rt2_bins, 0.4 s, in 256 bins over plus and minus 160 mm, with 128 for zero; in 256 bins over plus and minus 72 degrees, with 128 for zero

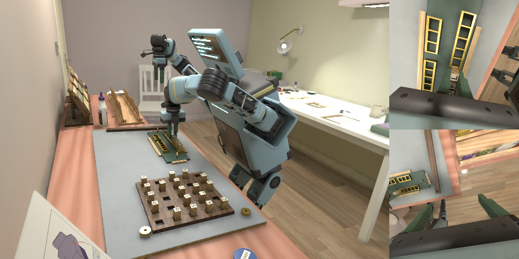R 365 -350 1258, 0 0 -100, 0 -100 0, 110. L 389 -20 1043, 0 0 -100, -100 1 0, 16. Base. Camera 761 1087 1509, -38 -86 -35, -92 39 4

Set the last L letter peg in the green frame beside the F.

0 128 128 128 128 128 128 0 128 128 128 128 128 128 173 128 128 128
